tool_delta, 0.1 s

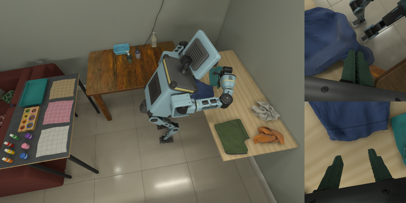R 603 1247 997, -6 100 2, 21 0 98, 46. L 406 1245 1111, -26 89 -39, -83 0 56, 3. Base. Camera 2207, -3 83 55, 100 4 0

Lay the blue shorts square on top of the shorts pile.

R508515506500500501500 L500500500500500500499 B500500500
